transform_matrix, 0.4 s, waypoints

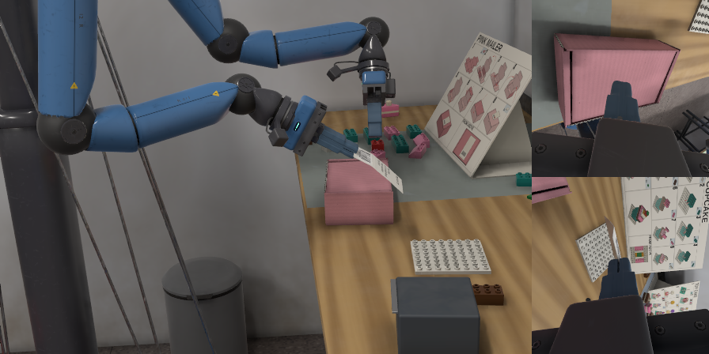R 498 -135 186, 86 -12 -49, 49 -7 87, 0. L 581 113 144, -6 -50 -86, -11 -86 50, 0. Base. Camera 343 -1492 611, 0 95 -33, 100 -2 -6
right matrix: 0.137 0.489 0.862 0.498 0.991 -0.071 -0.118 -0.135 0.003 0.870 -0.494 0.186; gripper: 0.000
left matrix: 0.992 -0.110 -0.062 0.581 -0.126 -0.858 -0.499 0.113 0.002 0.502 -0.865 0.144; gripper: 0.000
base: 0.000 0.000 0.000

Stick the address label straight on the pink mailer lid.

right matrix: 0.129 0.499 0.857 0.501 0.992 -0.065 -0.111 0.031 0.001 0.864 -0.503 0.167
left matrix: 0.992 -0.110 -0.062 0.581 -0.126 -0.857 -0.499 0.114 0.002 0.503 -0.864 0.144
base: 0.000 0.000 0.001
